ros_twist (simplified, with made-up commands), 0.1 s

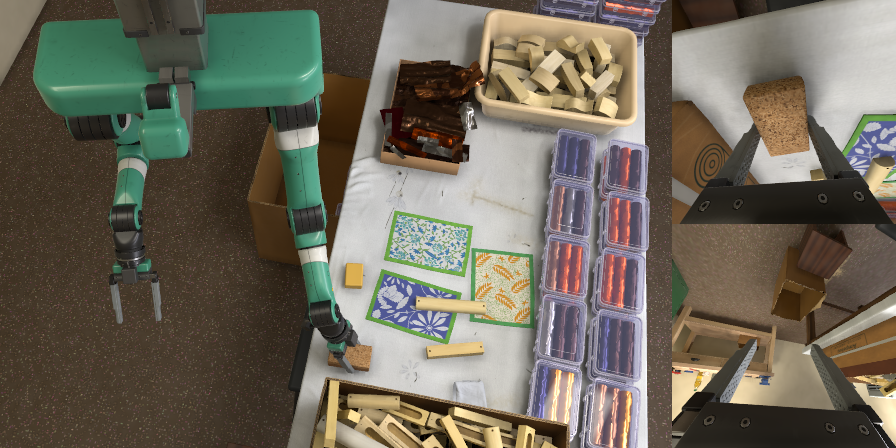R 262 -199 236, 71 0 -71, 0 100 0, 80. L 323 314 20, 15 30 -94, -95 32 -5, 63. Base. Camera 922 221 1845, -48 4 -88, 7 100 0

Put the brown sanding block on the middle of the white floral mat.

right_twist: {linear: {x: 0.000, y: 0.000, z: 0.000}, angular: {x: 0.00, y: 0.00, z: 0.00}}
right_gripper: {position: 0.080}
left_twist: {linear: {x: -0.076, y: 0.058, z: 0.145}, angular: {x: 0.14, y: -0.57, z: 0.10}}
left_gripper: {position: 0.053}
cmd_vel: {linear: {x: 0.000, y: 0.000}, angular: {z: 0.00}}
